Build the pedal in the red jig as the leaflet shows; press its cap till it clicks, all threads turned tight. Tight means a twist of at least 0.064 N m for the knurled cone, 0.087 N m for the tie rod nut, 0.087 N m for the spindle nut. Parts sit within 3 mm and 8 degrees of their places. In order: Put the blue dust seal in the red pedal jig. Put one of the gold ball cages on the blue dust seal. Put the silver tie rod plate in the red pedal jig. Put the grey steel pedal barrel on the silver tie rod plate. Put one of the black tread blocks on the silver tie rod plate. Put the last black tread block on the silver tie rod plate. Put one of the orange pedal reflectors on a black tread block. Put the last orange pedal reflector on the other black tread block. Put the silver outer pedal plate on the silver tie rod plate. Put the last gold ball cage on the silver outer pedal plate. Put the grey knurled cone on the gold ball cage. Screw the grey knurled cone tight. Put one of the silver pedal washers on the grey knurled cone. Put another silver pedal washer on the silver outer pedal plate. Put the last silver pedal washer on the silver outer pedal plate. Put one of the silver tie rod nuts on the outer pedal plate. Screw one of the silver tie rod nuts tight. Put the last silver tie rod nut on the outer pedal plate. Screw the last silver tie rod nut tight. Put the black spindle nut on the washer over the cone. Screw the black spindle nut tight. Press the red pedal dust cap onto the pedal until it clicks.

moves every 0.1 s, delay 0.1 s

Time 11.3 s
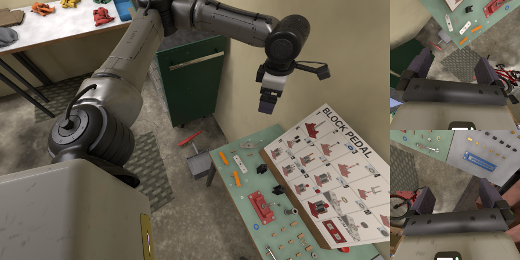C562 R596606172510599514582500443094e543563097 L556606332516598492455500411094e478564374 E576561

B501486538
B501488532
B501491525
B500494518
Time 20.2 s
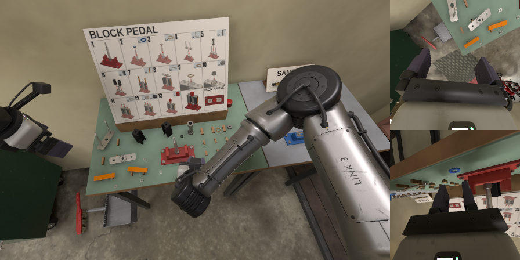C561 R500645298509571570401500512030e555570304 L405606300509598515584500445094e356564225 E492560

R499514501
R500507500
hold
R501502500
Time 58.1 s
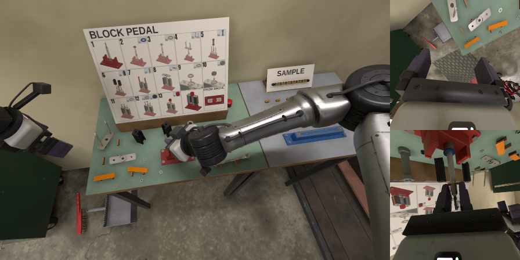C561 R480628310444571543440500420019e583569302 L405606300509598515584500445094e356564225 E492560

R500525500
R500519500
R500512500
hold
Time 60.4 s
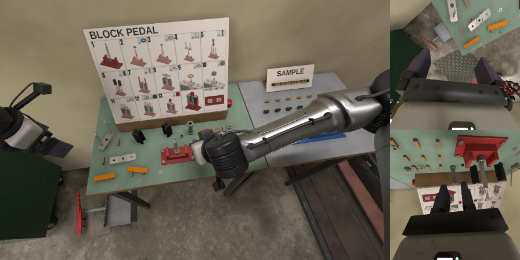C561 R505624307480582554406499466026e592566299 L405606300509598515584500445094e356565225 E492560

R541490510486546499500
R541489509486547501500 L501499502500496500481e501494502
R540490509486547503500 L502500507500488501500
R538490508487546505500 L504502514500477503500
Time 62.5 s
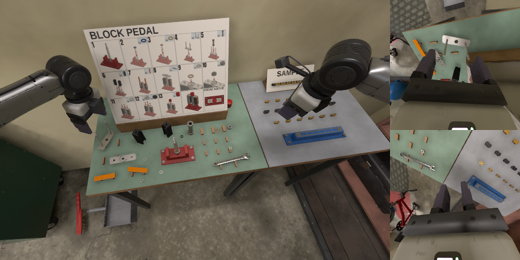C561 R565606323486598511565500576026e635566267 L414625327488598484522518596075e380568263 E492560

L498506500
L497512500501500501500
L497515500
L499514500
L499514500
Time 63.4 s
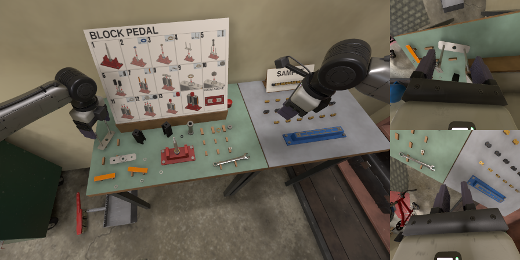C561 R565606323487598511564500577026e635566267 L413634327487598485522517596075e381573263 E492560

hold
hold
L500499500500500500494
hold
hold
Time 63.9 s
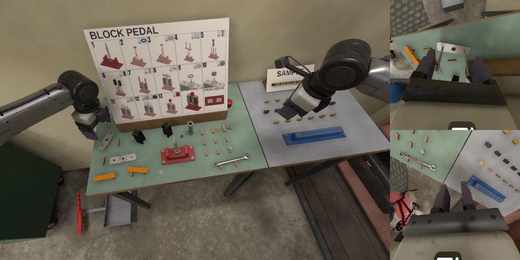C561 R565606323487598511564500577026e635566267 L413636327487598485522517596075e381573263 E492560

hold
L500500500500500500494
hold
L500500500500500500494
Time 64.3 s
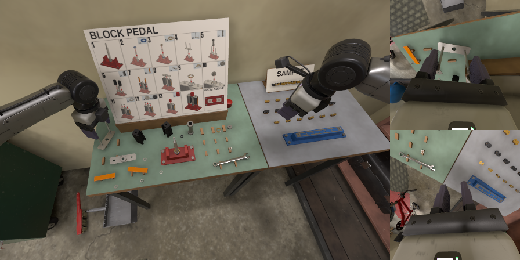C561 R565606323487598511564500577026e635566267 L413636327487598485522517596065e381573263 E492560

hold
hold
hold
L500490500
L500479500
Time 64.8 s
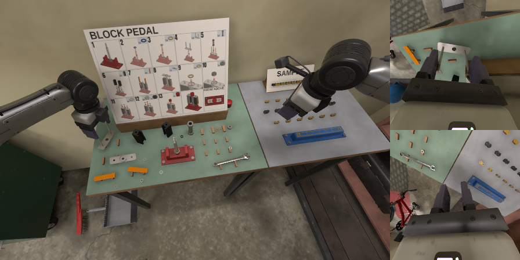C561 R565606323487598511564500577026e635566267 L413636326487598485522517596065e381573263 E492560

L501469500e499483499
L503466499500502500500e498481497
L510465498501505500500e500483499
L520468496501510499500e502483500
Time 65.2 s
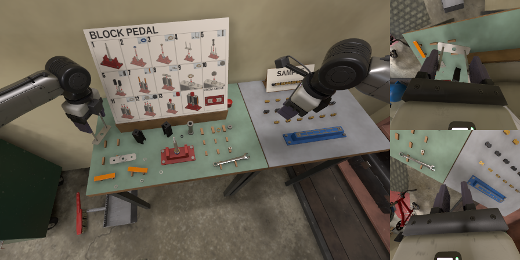C561 R565606323486598511564500577026e635566267 L414623326487598486524517596065e380568262 E492560

L534474492501516498500
L545478489502522497500
L552482488502525497500
L553483488502526496500
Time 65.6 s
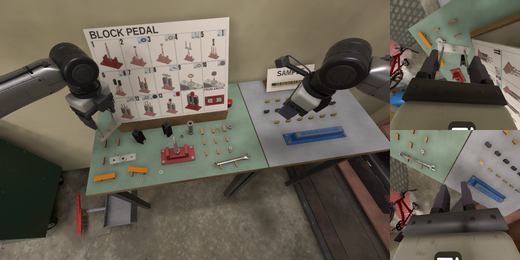C561 R565605323487598511564500577026e635565267 L429612322487599492548513587065e382562264 E492560

L553484488502526496500
L553484488501526495500e520490514
L554483488501526495500
L554483489501526495500
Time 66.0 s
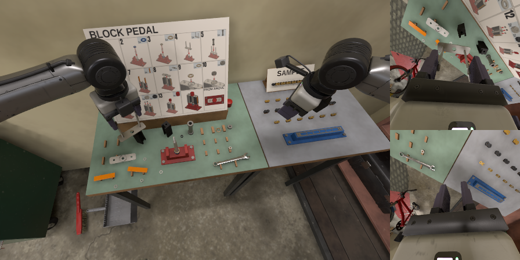C561 R565605323487598511564500577026e635565267 L452605317491600498578508563065e389558269 E492560

L553483489500526495500
L553484489499526496500
L549487490499524496500
L542491492500521496500e526494512
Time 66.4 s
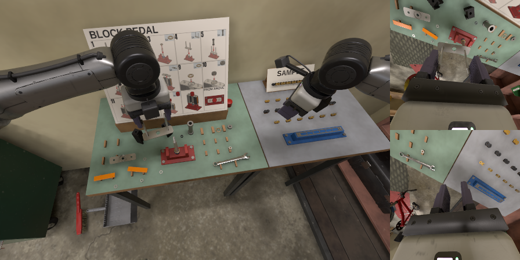C561 R565605323487598511564500577026e635565267 L474599312497600501596502529065e400556275 E492560

L526502495500513497500e517499508
L511511498500506499500
L502512499
hold
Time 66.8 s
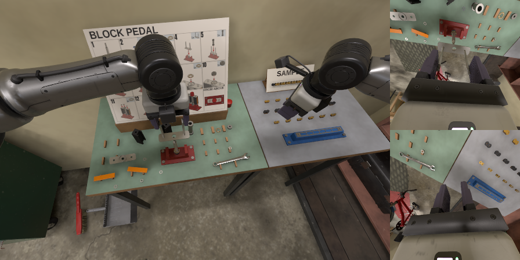C561 R565605323487598511564500577026e635565267 L483600311500600501599500513065e407556279 E492560

hold
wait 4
L498503501
L497508502501500500500
L497514501
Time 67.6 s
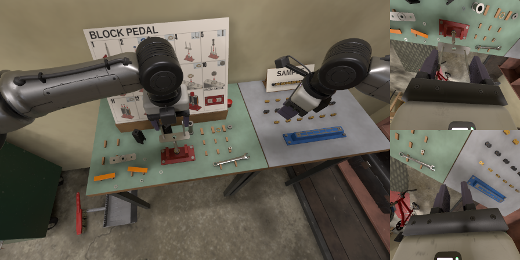C561 R565605323487598511564500577026e635565267 L483601311500600501599499513065e407557279 E492560

L499517500
L500516500
L500514501
L500514500
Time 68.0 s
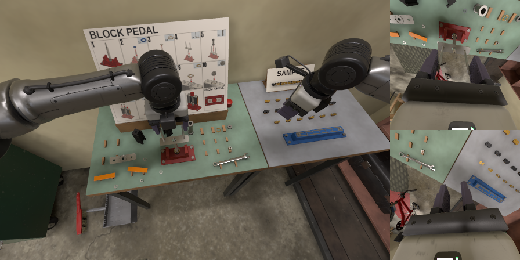C561 R565605323487598511564500577026e635565267 L482608311500600502599499513065e406560279 E492560

L500517500
L500522500
L500527500
L500527500
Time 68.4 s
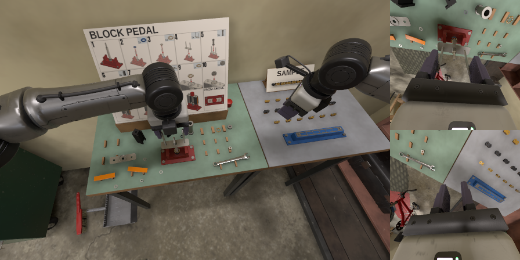C561 R565605323487598511564500577026e635565267 L482615311500600502599499513065e406565280 E492560

L500525500
L500519500
L500513500
hold
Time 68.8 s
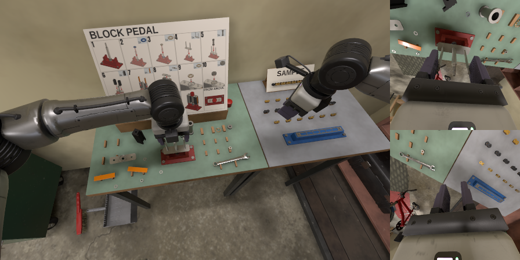C561 R565605323487598511564500577026e635565267 L483625311500600502599499513065e407571280 E492560

Le501498500
hold
hold
hold
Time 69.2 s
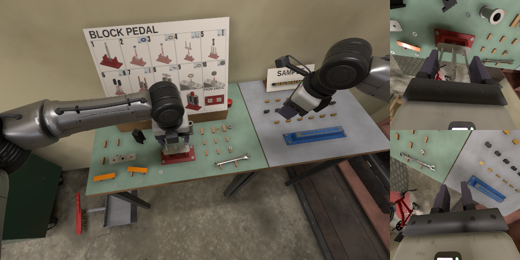C561 R565605323487598511564500577026e635565267 L483626311500600501599499513065e407570280 E492560

hold
L500502500500500500510
L500502500500500500506
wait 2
L500495500
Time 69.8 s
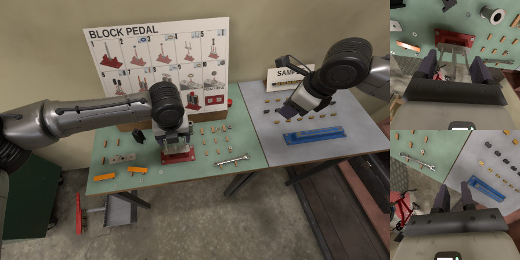C561 R565605323487598511564500577026e635565267 L483626311500600501599499513073e407570280 E492560

L499486500
L501477503500505500500
L504474508500513500500
L508481514500524500461
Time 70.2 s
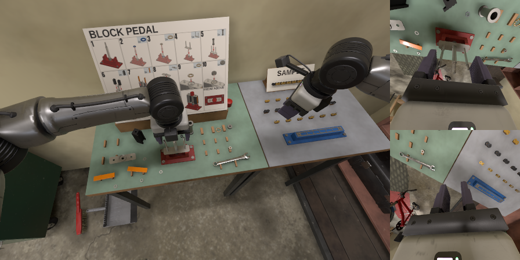C561 R565605323487598511564500577026e635565267 L483621311500600502599499511071e407568280 E492560

L512494521500536500500e517498507
L515504525499544501500e523503509
L516508527500547501500e525506509
L516508527500547500500e525508508
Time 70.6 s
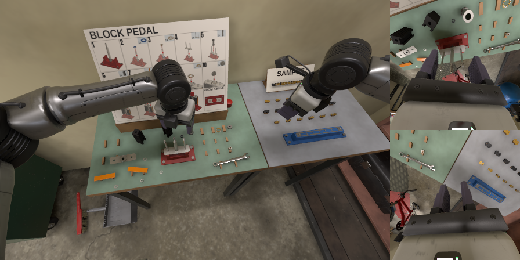C561 R565606323487598511564500577026e635566267 L487618319501600501593500464061e413567283 E492560

L515508526500547500500e527506508
L513513523500541501500
L510523517501530501500
L506527509500517500500
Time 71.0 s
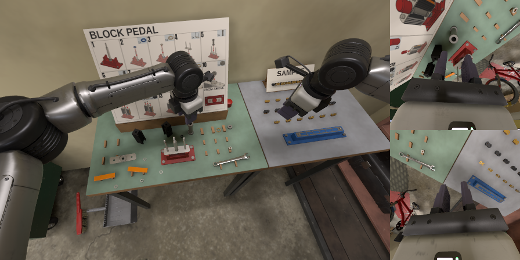C561 R565606323487598511564500577026e635565267 L493622330500600500553500415032e424570286 E492560

L501524503500507500500
L500516501
L500508500
hold
